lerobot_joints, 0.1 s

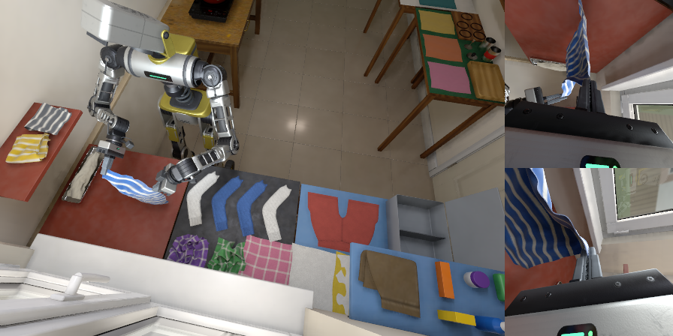R joints 28 30 -47 127 -16 -77 -34, 508 -126 1051, 95 0 -31, 31 -1 95, 2. L joints 40 21 -15 97 66 -92 134, 523 108 1055, 28 -68 -67, 96 24 16, 1. Torso joints 475. Base. Camera 780 551 1980, -43 -9 -90, -24 97 2
{"right_j1.pos": 27.5, "right_j2.pos": 30.3, "right_j3.pos": -47.1, "right_j4.pos": 126.5, "right_j5.pos": -15.8, "right_j6.pos": -76.6, "right_j7.pos": -33.5, "right_grip.pos": 2, "left_j1.pos": 39.8, "left_j2.pos": 21.2, "left_j3.pos": -14.9, "left_j4.pos": 97.4, "left_j5.pos": 66.1, "left_j6.pos": -91.8, "left_j7.pos": 133.6, "left_grip.pos": 1, "t1.pos": 474.6, "forward.pos": 0.0, "left.pos": 0.0, "turn_left.pos": 0.0}

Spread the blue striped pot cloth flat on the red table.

{"right_j1.pos": 27.6, "right_j2.pos": 30.3, "right_j3.pos": -47.1, "right_j4.pos": 126.6, "right_j5.pos": -15.8, "right_j6.pos": -76.6, "right_j7.pos": -33.6, "right_grip.pos": 0, "left_j1.pos": 39.8, "left_j2.pos": 21.2, "left_j3.pos": -14.9, "left_j4.pos": 97.5, "left_j5.pos": 66.1, "left_j6.pos": -91.8, "left_j7.pos": 133.7, "left_grip.pos": 0, "t1.pos": 474.6, "forward.pos": 0.0, "left.pos": 0.0, "turn_left.pos": 0.0}
